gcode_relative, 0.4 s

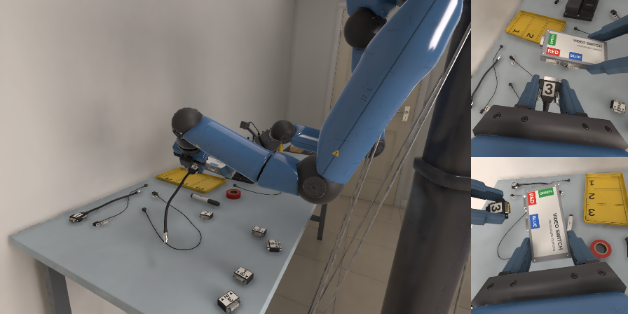R 464 -123 175, 78 -1 -62, -2 -100 0, 66. L 547 -34 202, 19 -68 -71, -97 -1 -26, 39. Base. Camera 261 689 461, 20 -94 -28, -97 -22 3

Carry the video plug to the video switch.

T1 G91 G1 X-1.7 Y1.4 Z-0.3 A0.0 B-0.3 C0.9 S55.3
T2 G91 G1 X-0.7 Y-10.4 Z0.0 A0.0 B0.0 C0.0 S28.8
